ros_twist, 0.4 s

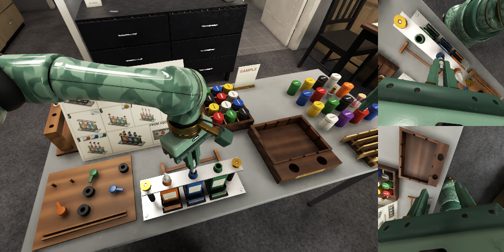R 416 -424 310, 1 1 -100, -71 -71 -1, 59. L 361 -10 190, -13 -12 -98, -70 71 1, 11. Base. Head 0 51. Camera 153 0 591, 63 0 -78, 0 -100 0

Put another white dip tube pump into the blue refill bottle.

right_twist: {linear: {x: 0.000, y: 0.000, z: 0.000}, angular: {x: 0.00, y: 0.00, z: 0.00}}
right_gripper: {position: 0.059}
left_twist: {linear: {x: 0.000, y: -0.002, z: -0.068}, angular: {x: 0.00, y: 0.00, z: 0.00}}
left_gripper: {position: 0.000}
cmd_vel: {linear: {x: 0.000, y: 0.000}, angular: {z: 0.000}}
head: {pan: 0.00, tilt: 0.00}
